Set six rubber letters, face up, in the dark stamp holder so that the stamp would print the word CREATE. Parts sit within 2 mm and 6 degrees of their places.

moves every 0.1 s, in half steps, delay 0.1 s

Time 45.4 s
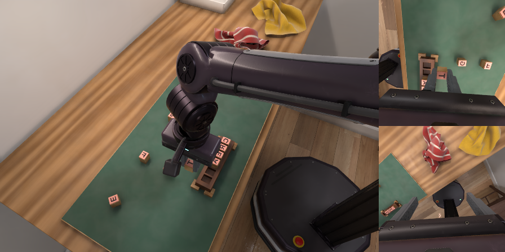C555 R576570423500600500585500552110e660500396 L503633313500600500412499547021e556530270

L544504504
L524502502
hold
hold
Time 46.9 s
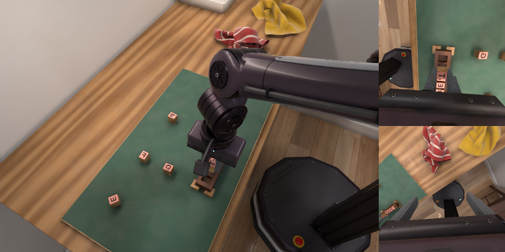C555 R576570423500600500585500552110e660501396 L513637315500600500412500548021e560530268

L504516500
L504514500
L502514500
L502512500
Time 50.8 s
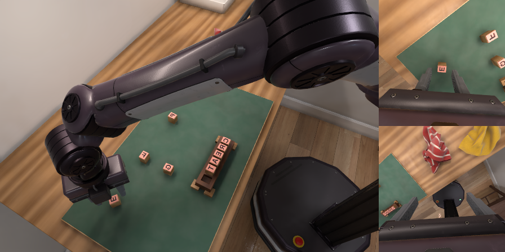C555 R576570423500600500585500552110e661500396 L455639297500600500593499538044e529535300

hold
L504510500
L504522500500498500500
L504528500
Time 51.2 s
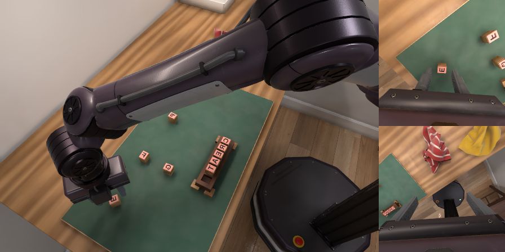C555 R576570423500600500585500552110e661500396 L455641297500600501592499538044e529535300

L504528500
L504520500500498502500
L504512498
L504504498
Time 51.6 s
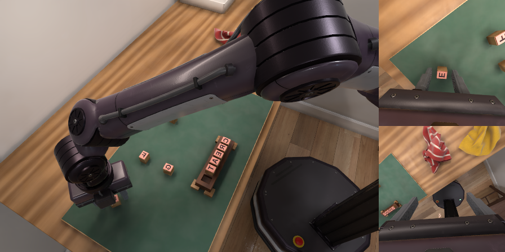C555 R576570423500600500585500552110e661500396 L455646297500600501592500539044e527539299

hold
hold
L502498500500500500468
hold
L504498500
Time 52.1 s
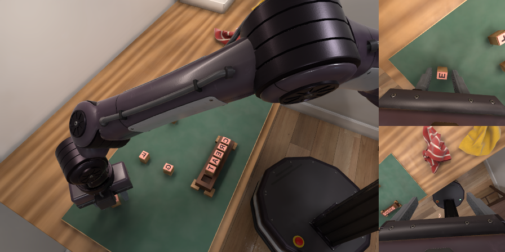C555 R576570423500600500585500552110e661500396 L455647297500600501592500539044e527539299

hold
hold
hold
hold
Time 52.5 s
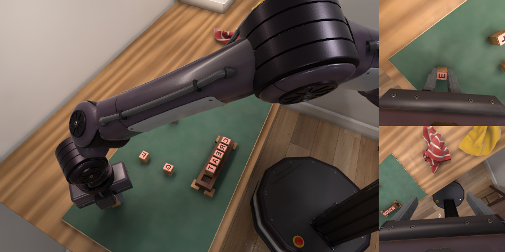C555 R576570423500600500585500552110e661500396 L455647297500600501592500539021e527539299

hold
L504484500
L506466500
L512448501500490500500
L524438504500476500500
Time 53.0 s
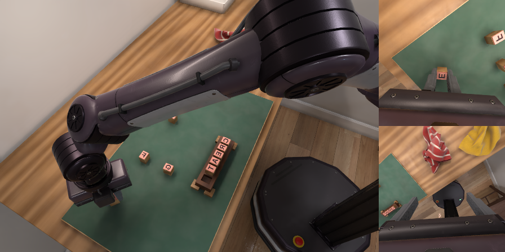C555 R576570423500600500585500552110e661500396 L455642297500600500591500540021e528537299

L543444509500456500500
L559460511500436498500
L573480514500418498500
L582494516500408498500
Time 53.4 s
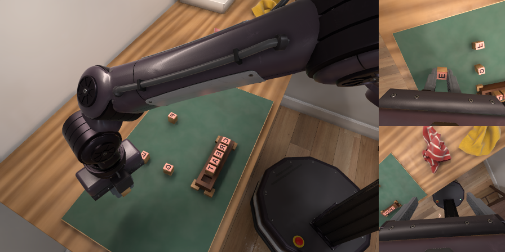C555 R576570423500600500586500552110e661500396 L465632299500600500568500573021e536528294

L586498517500406500500
L586498519500404500500
L586498519500404498500
L586500517500404498500
